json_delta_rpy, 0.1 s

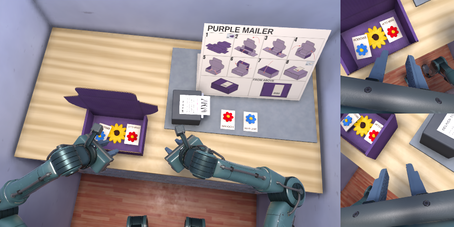R 453 -25 163, 37 37 -85, 68 -74 -2, 33. L 439 179 181, 34 -28 -90, -67 -74 -2, 33. Base. Camera 286 -25 1026, 31 1 -95, 3 -100 -1

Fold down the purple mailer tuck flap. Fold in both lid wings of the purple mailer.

{"right": {"position": {"x": 5.1, "y": -0.3, "z": 6.1}, "rotation": {"roll": 0.9, "pitch": -0.8, "yaw": 6.7}}, "left": {"position": {"x": 6.4, "y": 16.9, "z": 11.9}, "rotation": {"roll": -0.6, "pitch": -2.4, "yaw": -6.7}}}
